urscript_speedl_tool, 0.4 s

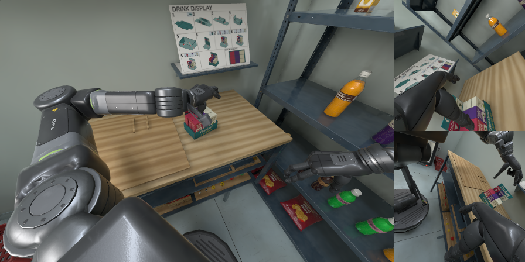R 339 401 173, 1 100 0, -94 1 34, 96, tips 15 -12 123, 23 103 125, 6 106 125, -10 40 66, -22 39 60. L 41 301 442, 20 85 48, -62 49 -61, 96, tips 15 12 123, 24 -106 124, 7 -106 126, -10 -40 66, -22 -39 59. Base. Head 35 43. Camera 544, -1 70 71, 100 2 0

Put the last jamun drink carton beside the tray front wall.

halt
